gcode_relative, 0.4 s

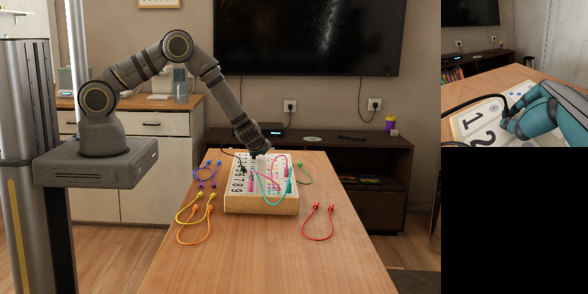R 494 244 73, -36 63 -69, 86 50 1, 1, tips 16 30 104, 13 49 105, 6 38 52. Base. Camera 508 -1112 465, -9 96 -26, 100 10 0

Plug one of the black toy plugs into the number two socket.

G91 G1 X-0.1 Y0.0 Z7.3 A0.0 B0.0 C0.0 S2.7
M100 (thumb) 1.2 -25.6 10.9
M100 (index) -6.3 28.6 14.7
